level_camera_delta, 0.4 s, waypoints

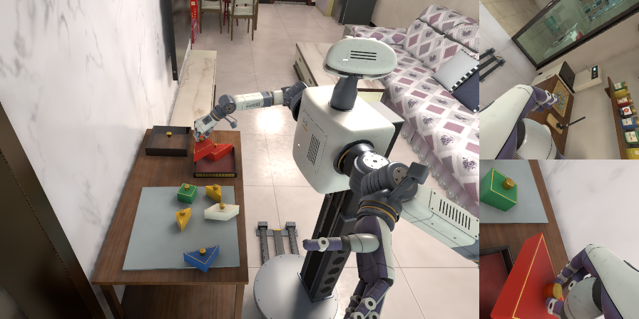R -146 884 1236, -25 94 24, -79 -6 -60, 7, tips 15 29 124, 16 60 125, 6 44 71, -10 38 59, -21 39 57. L 150 412 233, -92 7 -39, -39 -36 85, 96, tips 15 12 123, 21 -106 124, 4 -106 125, -13 -107 122, -28 -104 102. Base. Camera 1048, 3 63 78, 100 -5 0

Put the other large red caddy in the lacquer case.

R499531502498498495493t502520493i504483493m500500500r500500500l501500501 L501500500 B500500500
